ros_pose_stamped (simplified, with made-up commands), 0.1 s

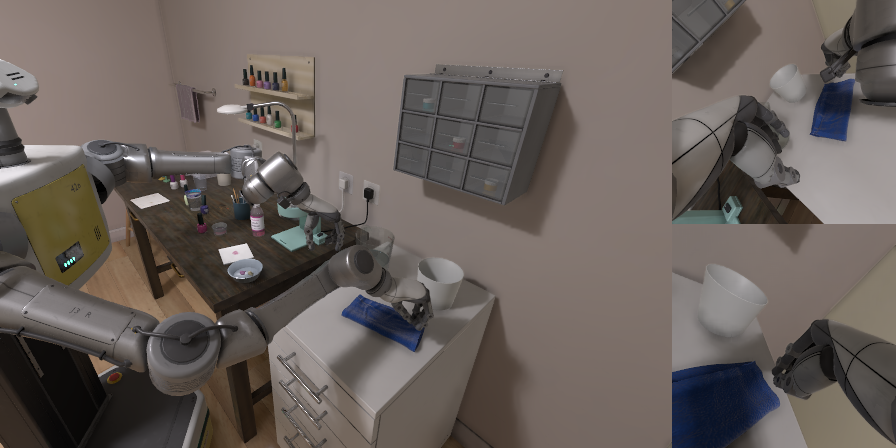R 895 -111 43, 26 0 -97, 97 0 26, 0, tips 18 45 133, 25 56 136, 6 53 134, -11 56 131. L 689 70 145, 0 0 -100, -100 -8 0, 40, tips 13 -18 136, 24 -87 138, 5 -61 126, -12 -64 126. Camera 642 -680 603, 9 88 -46, 100 -9 3
right_pose: {position: {x: 0.8947, y: -0.1107, z: 0.0433}, orientation: {x: 0.702, y: 0.700, z: 0.092, w: 0.092}}
right_gripper: {position: 0.0000}
right_thumb: {thumb_x: 0.0177, thumb_y: 0.0450, thumb_z: 0.1330}
right_index: {index_x: 0.0254, index_y: 0.0555, index_z: 0.1356}
right_middle: {middle_x: 0.0061, middle_y: 0.0531, middle_z: 0.1342}
right_ring: {ring_x: -0.0111, ring_y: 0.0555, ring_z: 0.1315}
left_pose: {position: {x: 0.6890, y: 0.0700, z: 0.1452}, orientation: {x: -0.736, y: 0.676, z: -0.001, w: 0.001}}
left_gripper: {position: 0.0401}
left_thumb: {thumb_x: 0.0130, thumb_y: -0.0178, thumb_z: 0.1357}
left_index: {index_x: 0.0235, index_y: -0.0869, index_z: 0.1378}
left_middle: {middle_x: 0.0052, middle_y: -0.0614, middle_z: 0.1256}
left_ring: {ring_x: -0.0118, ring_y: -0.0644, ring_z: 0.1260}

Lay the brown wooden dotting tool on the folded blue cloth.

right_thumb: {thumb_x: 0.0181, thumb_y: 0.0459, thumb_z: 0.1328}
right_index: {index_x: 0.0247, index_y: 0.0528, index_z: 0.1346}
right_middle: {middle_x: 0.0061, middle_y: 0.0533, middle_z: 0.1343}
right_ring: {ring_x: -0.0111, ring_y: 0.0556, ring_z: 0.1315}
left_pose: {position: {x: 0.6891, y: 0.0701, z: 0.1451}, orientation: {x: -0.736, y: 0.677, z: -0.001, w: 0.001}}
left_gripper: {position: 0.0718}
left_thumb: {thumb_x: 0.0091, thumb_y: 0.0102, thumb_z: 0.1327}
left_index: {index_x: 0.0175, index_y: -0.1119, index_z: 0.1338}
left_middle: {middle_x: 0.0062, middle_y: -0.0484, middle_z: 0.0846}
left_ring: {ring_x: -0.0108, ring_y: -0.0414, ring_z: 0.0770}
